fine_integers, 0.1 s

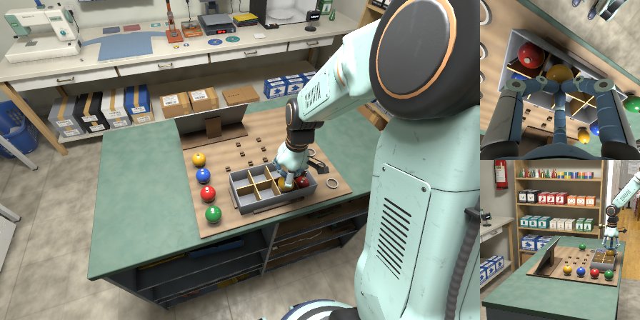R 392 -77 964, -1 0 -100, -2 100 0, 4, tips 0 -10 133, 9 6 133, -8 5 132. Base. Camera 45 187 1536, 62 -19 -76, -30 -95 0
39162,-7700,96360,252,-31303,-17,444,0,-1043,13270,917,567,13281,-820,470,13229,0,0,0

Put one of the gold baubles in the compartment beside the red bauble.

39258,-7730,94560,245,-31297,-4,0,0,-343,12770,64,-26,12629,-75,22,12585,-2,3,0
